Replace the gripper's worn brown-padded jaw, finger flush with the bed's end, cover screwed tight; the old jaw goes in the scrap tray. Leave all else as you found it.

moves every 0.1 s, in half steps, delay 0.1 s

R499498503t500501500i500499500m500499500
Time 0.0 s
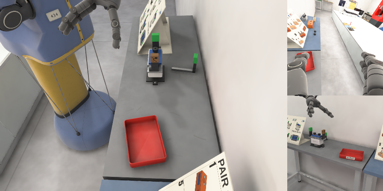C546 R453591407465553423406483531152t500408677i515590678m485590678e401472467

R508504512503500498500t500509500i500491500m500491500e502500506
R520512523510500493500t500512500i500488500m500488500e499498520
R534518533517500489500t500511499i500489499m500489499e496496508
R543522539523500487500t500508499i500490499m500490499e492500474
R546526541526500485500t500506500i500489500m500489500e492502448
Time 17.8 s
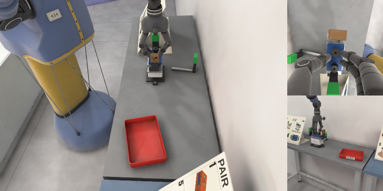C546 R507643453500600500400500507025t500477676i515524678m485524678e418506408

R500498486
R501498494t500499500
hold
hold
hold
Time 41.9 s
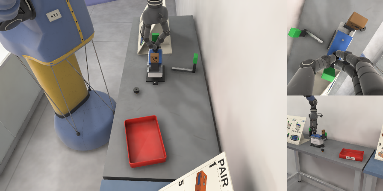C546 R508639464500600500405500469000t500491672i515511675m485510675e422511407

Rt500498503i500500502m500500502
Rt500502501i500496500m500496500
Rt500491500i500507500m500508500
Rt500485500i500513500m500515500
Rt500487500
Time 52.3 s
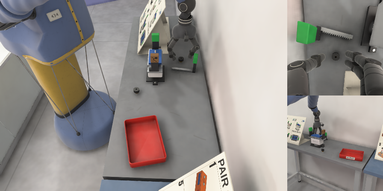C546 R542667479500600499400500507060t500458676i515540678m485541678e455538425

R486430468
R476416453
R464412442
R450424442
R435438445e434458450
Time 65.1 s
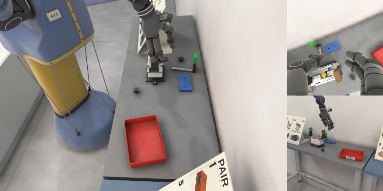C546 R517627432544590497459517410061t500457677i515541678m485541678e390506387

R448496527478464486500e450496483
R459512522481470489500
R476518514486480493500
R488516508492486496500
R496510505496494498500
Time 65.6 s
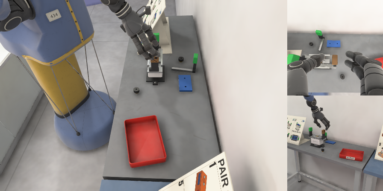C546 R505627437556583496490502401061t500457677i515541678m485541678e379504384

hold
R499496503500500500500
hold
hold
R499512503t500504500i500496500m500496500
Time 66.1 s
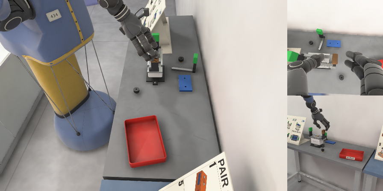C546 R504628437557582496493500400061t500457677i515541678m485541678e379505383

R501524504t500512500i500488500m500488500e514534474
R501530504t500512500i500488500e518550462
R498530501t500512500i500488500m500488500e515544468
R499524503t500503500i500498500m500498500e512526482
R499518506t500508498i500493499m500494499e509516489
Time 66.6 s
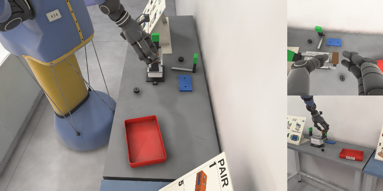C546 R504635437557582496493500400037t500470677i515529678m485529678e383513378

Rt500502500i500498500m500499500
R499500503t500508498i500493498m500494499
Rt500499501i500499500m500499501
Rt500504499i500496499m500497499
Rt500501501i500498501m500498501
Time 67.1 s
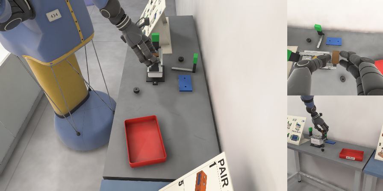C546 R504638437557582496493500400024t500476676i515523677m485524678e384514377

Rt500503501i500497501m500496501
Rt500503501i500497501m500497501
R499498503t500504500i500495500m500495500
Rt500505500i500499500m500494500
Rt500501500i500499500m500499500
Rt500509496i500492497m500493497
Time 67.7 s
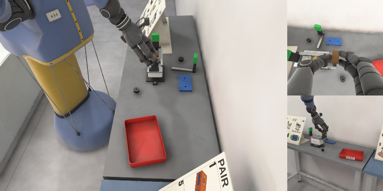C546 R504638437557582496493500400017t500480677i515520679m485519679e384514377

Rt500518492i500485494m500486494
Rt500524489i500480492m500481492
R499494503t500523489
R499490503
R499486503
R499480503
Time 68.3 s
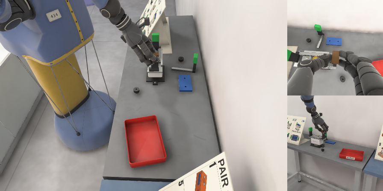C546 R504637437557582496493500400013t500482676i515518678m485518678e384514377

R499474503
R498470504
R499468506
R501470504
R499482503
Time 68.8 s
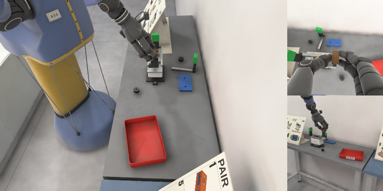C546 R504631437557582496493500400013t500482676i515518678m485518678e381511378

hold
hold
R494492484e481504489
R490486463e462510479
R484486439e442524464
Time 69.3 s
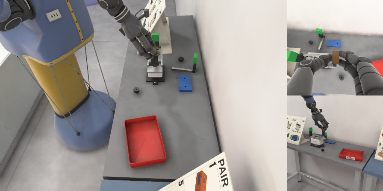C546 R504629436557582496493500400013t500482676i515518678m485518678e379511378

R479492421e430534455
R475498401e419542450
R473502391e416548450
R473506386e420552452
R475510387e425552456
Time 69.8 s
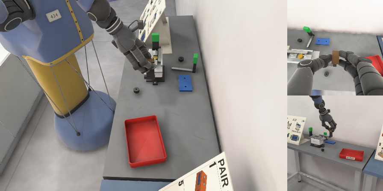C546 R498628411557582497493501400013t500482676i515518678m485518678e359519366

R477516386e431566454
R479520389e437604441
R483524391e444610444
R486526389e452578464
R491526393e465548480
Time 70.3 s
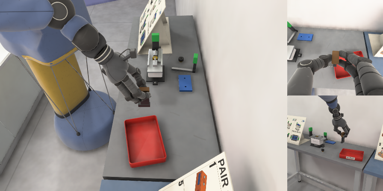C546 R493634379557582497493501400013t500482676i515518678m485518678e341541353

R494526396e473540484
R496528407e484536487
R499530422499500498500e491530489
R501528451
R500524478
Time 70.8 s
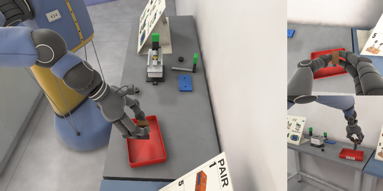C546 R491644351557582497494500400013t500482676i515518678m485518678e335551349

R499512496
hold
hold
hold
R499496503
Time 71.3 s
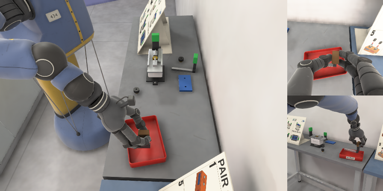C546 R491648347557582496493500400013t500482676i515518678m485518678e335553348

R498500501
R493508497
R491516497
R494524499e497538488
R498530501e500546486
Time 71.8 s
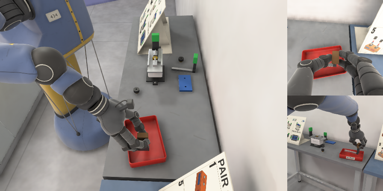C546 R490651346557582496493500400013t500482676i515518678m485518678e334555348

R499532503
R499526503
R498518504
R498508504
hold
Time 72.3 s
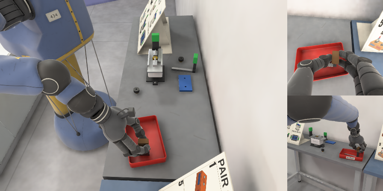C546 R490659346557582496493500400013t500482676i515518678m485518678e335562345

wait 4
R499494503
hold
hold
hold
R499496503
R499500503
R499504503
R499496503
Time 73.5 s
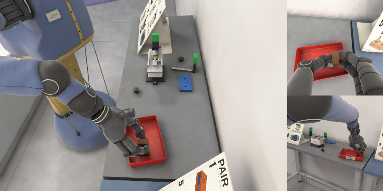C546 R490660346557582496493500400013t500482676i515518678m485518678e335562345

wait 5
Rt500521490i500482493
Rt500510496i500491497m500491497
R499494503t500499500i500500501m500500501
Rt500499500i500502500m500502500
Rt500498500i500503500m500503500
R499494503t500497499i500504499m500504499
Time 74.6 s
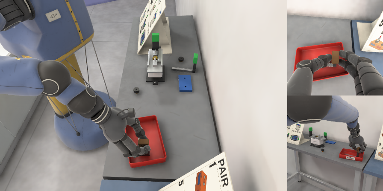C546 R490659346557582496493500400018t500480677i515520678m485520679e335562345

R499492503t500491500i500508500m500508500
R499480503t500486500i500513500m500513500
R499466503
R503450505499502498500i500507500
R511442509499504498500
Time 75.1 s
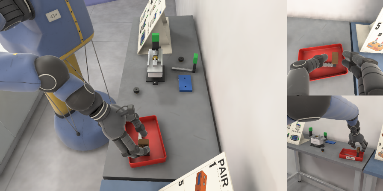C546 R491654346558582496493500400044t500466676i515533678m485533678e334561346

R525450527499504498500
R541464547499506496500e538476506
R556476573499506496500
R564482592498506497500
R564488604498506497500e582476511
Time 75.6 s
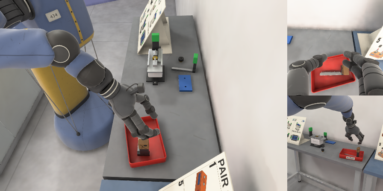C546 R501644359560580493488500401047t500465676i515534678m485534678e342554347

R563488609498506494500e585474516
R562488612e590474520
R560490612499504496500e593476525
R559492614499504496500e599476530
R559492614499504496500e600478535
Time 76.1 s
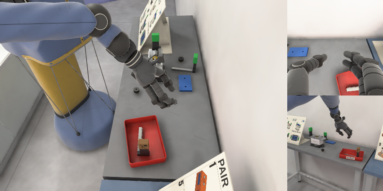C546 R518642389562577489483499401047t500465676i515534678m485534678e367545353

R558492613e601478541
R555494612499502498500e599480545
R555494615498504497500e604482551
R555498615499504496500e604486559
R556500617499504496500e605488565
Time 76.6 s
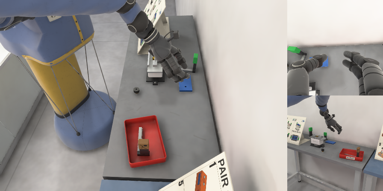C546 R534641420564576486480499402047t500465676i515534678m485534678e397538367

R553504616e604492570
R552508614499504496500e600496575
R552512614499504496500e600504578
R546516602499504496500e589510573
R537524588499504496500e576514565
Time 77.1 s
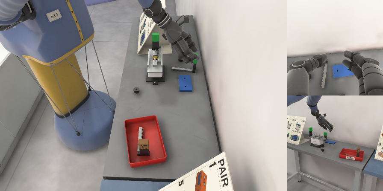C546 R549644451566574484476500403047t500465676i515534678m485534678e425534388

R524526558
R512524533499502498500
R504512514
R500502507499500498500
hold
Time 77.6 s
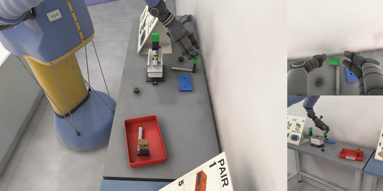C546 R554650462567572482474500404047t500465676i515534678m485534678e438537400

hold
R499512503500498500500
R499526503502496499500
R499534503502496499500
R499534503
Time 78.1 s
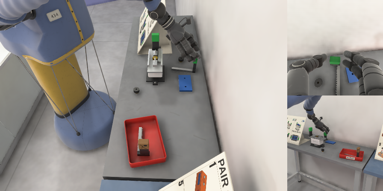C546 R554654462567572483475501403047t500465676i515534678m485534678e439540399

R498528504
R498522504
R498510504
R499502503
hold
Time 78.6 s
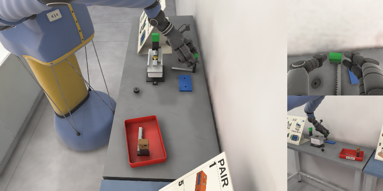C546 R554660462567572484476501403047t500465676i515534678m485534678e441545398

hold
Rt500503500i500496500m500495500
Rt500504500i500495500
Rt500504500i500495500m500495500
Rt500504501i500495500m500495500
Rt500504501i500495500m500495500
Rt500505500i500495500m500495500
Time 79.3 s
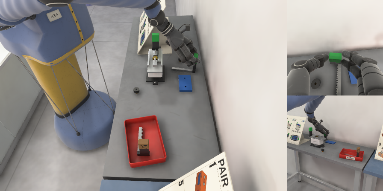C546 R554660462567572484476501403037t500469676i515529678m485528678e441545398

Rt500506500i500495500m500499500
Rt500505499i500497499m500496499
Rt500513495i500490496m500489496
Rt500521491i500484494m500482494
R499496503t500523490i500482493m500481493
R498492504t500523491i500482494m500481494
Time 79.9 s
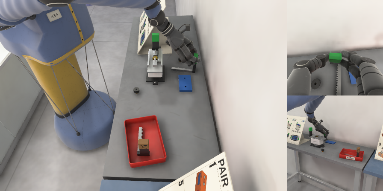C546 R554660462567572484476501403029t500474676i515525678m485525678e441545398

R498490504
R499484503
R499478503
R499472503
R499470503
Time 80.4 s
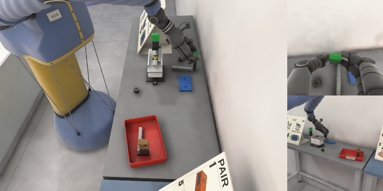C546 R554657462568572484476501403028t500474676i515525678m485525678e440543398

R499480503
R497492502498500501500e499494503
hold
R499496503
R499494503500502500500
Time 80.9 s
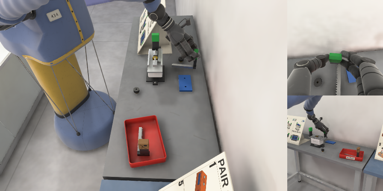C546 R553654462567572484476500403028t500474676i515525678m485525678e439540399

R498484501500508500500
R496472501500516500500
R486454497499528498500
R476440489497538499500
R463428481498546501500
